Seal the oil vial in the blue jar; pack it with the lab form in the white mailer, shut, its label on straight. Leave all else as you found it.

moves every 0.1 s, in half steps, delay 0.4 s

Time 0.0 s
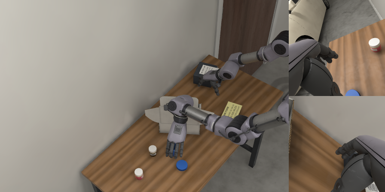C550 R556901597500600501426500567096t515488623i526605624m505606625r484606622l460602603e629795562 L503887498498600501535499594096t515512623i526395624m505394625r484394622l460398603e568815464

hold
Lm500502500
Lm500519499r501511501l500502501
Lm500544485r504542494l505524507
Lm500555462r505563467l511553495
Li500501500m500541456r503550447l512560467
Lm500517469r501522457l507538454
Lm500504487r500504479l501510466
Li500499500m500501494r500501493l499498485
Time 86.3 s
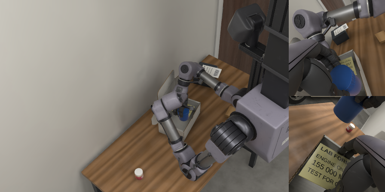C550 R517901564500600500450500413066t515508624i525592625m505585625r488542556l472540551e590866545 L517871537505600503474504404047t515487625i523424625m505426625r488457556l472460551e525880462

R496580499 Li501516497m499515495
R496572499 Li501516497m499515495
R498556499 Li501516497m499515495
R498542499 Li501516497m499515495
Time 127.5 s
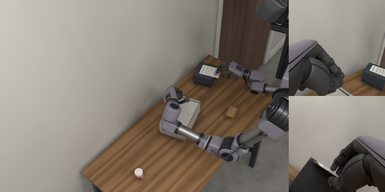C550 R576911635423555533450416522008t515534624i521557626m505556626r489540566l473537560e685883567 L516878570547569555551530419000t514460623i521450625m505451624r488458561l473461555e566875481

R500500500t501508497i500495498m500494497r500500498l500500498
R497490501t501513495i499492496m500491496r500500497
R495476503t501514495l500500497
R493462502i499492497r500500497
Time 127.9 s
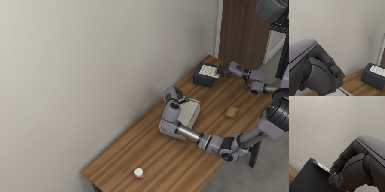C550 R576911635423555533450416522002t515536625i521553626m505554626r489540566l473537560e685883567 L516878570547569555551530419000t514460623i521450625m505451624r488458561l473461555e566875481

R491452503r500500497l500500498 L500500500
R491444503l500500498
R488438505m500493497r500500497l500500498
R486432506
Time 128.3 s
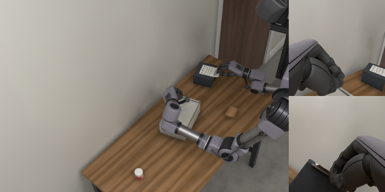C550 R575908635423555533450416522000t515540623i521551625m505551625r489540563l473537557e686882568 L516878570547569555551530419000t514460623i521450625m505451624r488458561l473461555e566875481

R483428507499502502500m500494497r500501497l500501498
R479434508495504503500 L499502497
R473444504491508501500 L498502493499502497500
R468454502486514504500r500501499l500501498 L497504491497504495500
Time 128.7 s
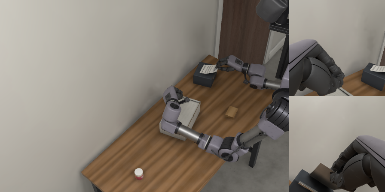C550 R573896636423555533450416522000t515540623i521551625m505550625r489540560l473537554e687882570 L516878570547569555551530419000t514460623i521450625m505451624r488458561l473461555e566875481

R463462498480518504500 L495504488496504492500
R454472492472518502500 L495508484494504492500
R449478483469512498500t502510496r500501499l500501499 L493508481494504492500
R440484470473498491500 L493508481496504492500
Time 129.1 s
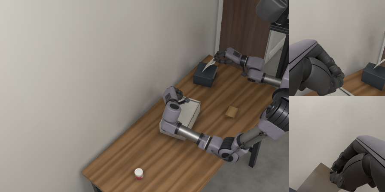C550 R569884637424556534451417527000t515540623i521551625m505550625r488541557l473538553e681883569 L516878570548569554551529419000t514460623i521450625m505451624r488458561l473461555e566875481

R434488456479482487500 L493508481496504492500
R435494441491464482500 L493510481496502492500i500498500
R437500434502448482500 L492510480
R443502429511440485500 L492510480497498497500
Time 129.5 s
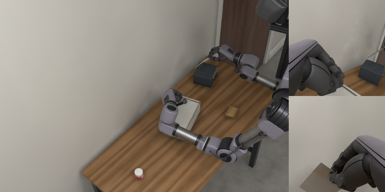C550 R559878635427562530455424548000t515540623i521551625m505550625r488542556l472540551e664886560 L515880566554568550550523416000t514460623i521450625m505451624r488458561l473461555e563874479

R447502428516436488500 L492510480497498497500
R449502429521434492500 L490510480497498497500
R451502430522434497500 L490510480497498497500
R453502430518434502500 L492510480496498499500
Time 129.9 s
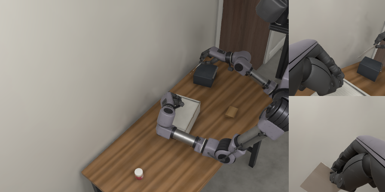C550 R546878622430571508435433536000t515540623i521551625m505550625r488543556l472540551e654886562 L513881562557566548550519415000t514460623i521450625m505451624r488458561l473461555e562873477

R456504429515434505500i499492497m500495498 L492510480498496499500
R456506429511434510500 L490510480497496501500
R454508428506434513500 L487510481497494501500
R454512426500434515500 L487510481497494501500
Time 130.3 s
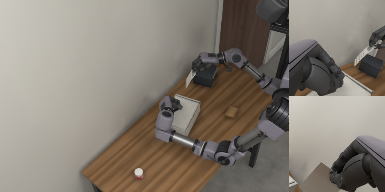C550 R536878606434574489426433494000t515540623i521551625m505550625r488543556l472540551e645885572 L512883558558566548551516416000t514460623i521450625m505451624r488458561l473461555e561873474

R457514425493436515500 L489510482497494501500
R461520425483440513500 L490510480497494501500
R464524428478444510500 L491508482497494501500
R471524440475454505500 L490506484497496501500
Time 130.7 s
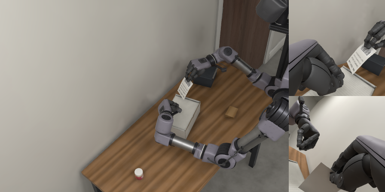C550 R527879590440571465442430458000t515539623i521550625m505550625r488543556l472540551e632880579 L509885554556567549554515417000t514460623i521450625m505451624r488458561l473461555e561873470

R477522455479466501500 L493506489499496502500
R488514473485480500500 L496504492499498502500
hold
hold
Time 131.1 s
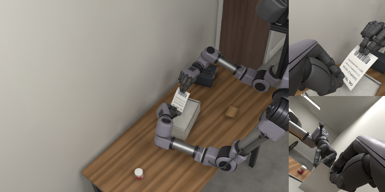C550 R519882574454561435470421447000t515539623i521550625m505550625r488543556l472540551e616871583 L507887550553569550557514419000t514460623i521450625m505451624r488458561l473461555e561873467

R501502503
hold
hold
R500502500
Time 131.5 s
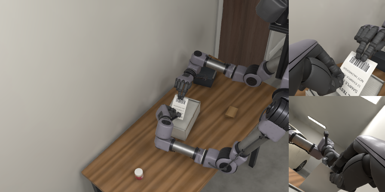C550 R517884568463554425476416451000t515539623i521550625m505550625r488543556l472540551e610868585 L506888549552570550558514420000t514460623i521450625m505451624r488458561l473461555e561873466

hold
R500502500
hold
hold
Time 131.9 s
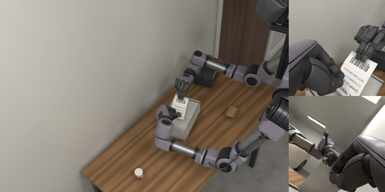C550 R518884568463554425476416451000t515539623i521550625m505550625r488543556l472540551e610868585 L506888549552570550558514420000t514460623i521450625m505451624r488458561l473461555e561873466

hold
R500520500500496500500 L504510506
R499538502500494500500 L510518509
R502548507500494500500 L513526513i500497500
R506546513500496500500 L513526513
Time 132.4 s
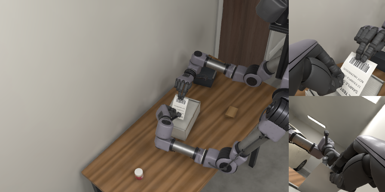C550 R518884568463554425476416451000t515539623i521550625m505550625r488543556l472540551e610868585 L506888549552570550558514420000t514460623i521450625m505451624r488458561l473461555e561873466

R509544518 L515528513
R510540520 L517528514
R507536517 L513532513
R505528512 L510534509
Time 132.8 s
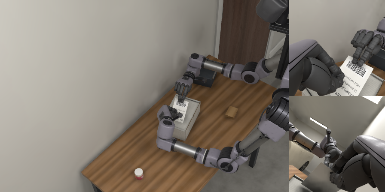C550 R518893569465554423478416451000t515539623i521550625m505550625r488543556l472540551e607863589 L509892551552570550558514420000t514460623i521450625m505451624r488458561l473461555e564875468

R502516507 L505538504
L502538501i500498500
L500534500
L500526500
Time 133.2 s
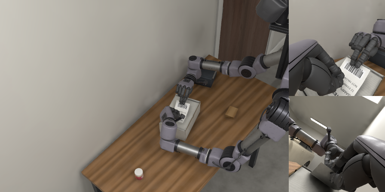C550 R520900573466554423478416451000t515539623i521550625m505550625r488543556l472540551e603858593 L511899554552570550558514420000t514460623i521450625m505451624r488458561l473461555e567876469

L500514500
L501510498
L501500496i500497500
L503490499i500497500
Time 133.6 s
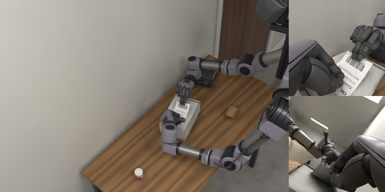C550 R520901573466554423478416451000t515539623i521550625m505550626r488543556l472540551e602857594 L512905554552569550558515420000t514460623i521450625m505452623r488458561l473461555e567877471

L508484509i500497500m500500501
L512484523
L512498527
L510510522
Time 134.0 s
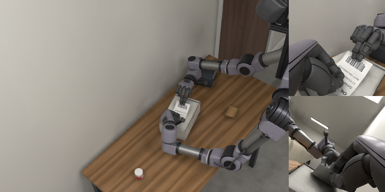C550 R520901573466554423478416450000t515539623i521550625m505550625r488543556l472540551e602857594 L512904554552570550558514420000t514460623i521450625m505451624r488458561l473461555e567877470

L505520510
L503522505
Rt501510497i499492496m500495497 L502516501
Li500498500
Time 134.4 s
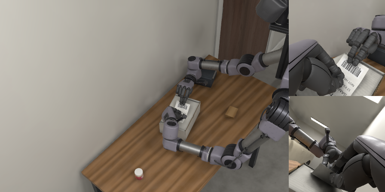C550 R520901573466554423478416450000t515539623i521550625m505550625r488543556l472540551e602857594 L514903559552570550558514420000t514460623i521450625m505451625r488458561l473461555e569877473

hold
hold
hold
hold
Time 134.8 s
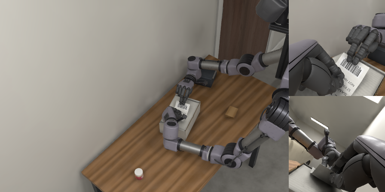C550 R520901573466554423478416450000t515539623i521550625m505550626r488543556l472540551e602857594 L514905559552569550558515420000t514461623i521451625m505453623r488458561l473461555e569877474

R503500499
hold
Lm500498502
hold
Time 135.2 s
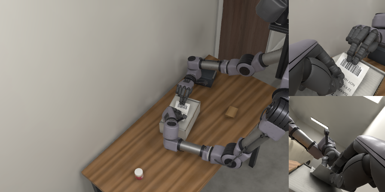C550 R520901573466554423478416450000t515539623i521550625m505551626r488543556l472540551e602857594 L514905559552569550558515420000t514461623i521451625m505453623r488458561l473461555e569877474

Lt500498499
Rt502509497i500494497
Rt501504499i500497499m500498499
Rt500499500i500501500m500501500
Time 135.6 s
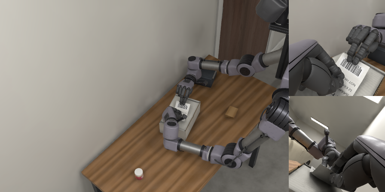C550 R520901573466554423478416450000t515539623i521550625m505551626r488543556l472540551e603858594 L514905559552569550558515420000t514461623i521451625m505453623r488458561l473461555e569877474

hold
R503500499t500499500i500501500m500501500 Lm500497502
Rt500499500i500501500m500501500
Rt500498500i500502500m500502500 Lt501497499i500498500
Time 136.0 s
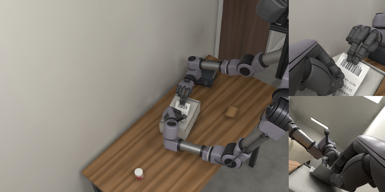C550 R520901573466554423478416450000t515539623i521550625m505551626r488543556l472540551e603858594 L514905559552569550558515420000t514461623i521451625m505453623r488458561l473461555e569877474

Rt500493500i501507500m500506500r500499502l500499501
Rt500487500i501512500m500512499r500499505l500499504
Rt500483501i501514501m500514500r500497506l500499504
Rt501480500i501514501m500513500r500498506l500499505
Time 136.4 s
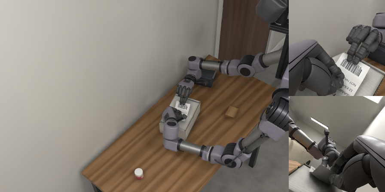C550 R520900573466554423478416450000t515537623i521552625m505553626r488543556l472540551e603858593 L514905559552569550558515420000t514461623i521451625m505453623r488458561l473461555e569877474

Rt501482499i501511500m500510500r500499505l500499505
Rt501487499
Rt500490499i500503500r500500502
Rl500500501
